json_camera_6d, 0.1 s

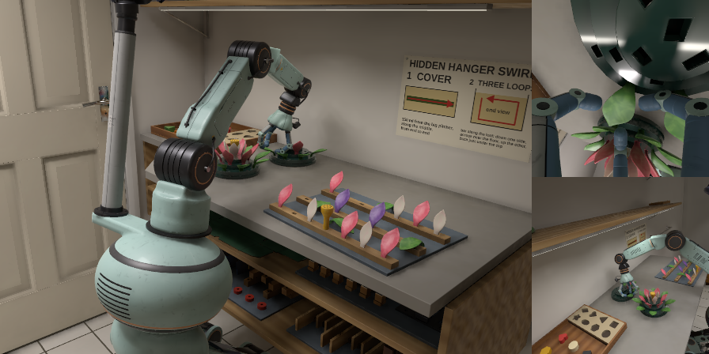R 8 -101 1709, -41 87 25, 21 36 -91, 50, tips 0 -33 134, 28 17 134, -28 17 134. Base. Camera 499, 2 -95 -32
{"arm": {"position": [0.008, -0.101, 1.709], "rotation": [0.886, 0.320, 0.335, 0.212, 0.364, -0.907], "gripper": 0.050, "thumb": [0.000, -0.033, 0.134], "index": [0.028, 0.017, 0.134], "middle": [-0.028, 0.017, 0.134]}, "base": [0.000, 0.000, 0.000]}

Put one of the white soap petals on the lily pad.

{"arm": {"position": [0.012, -0.111, 1.707], "rotation": [0.886, 0.319, 0.335, 0.211, 0.364, -0.907], "gripper": 0.050, "thumb": [0.000, -0.034, 0.134], "index": [0.029, 0.016, 0.134], "middle": [-0.028, 0.017, 0.134]}, "base": [0.000, 0.000, 0.000]}
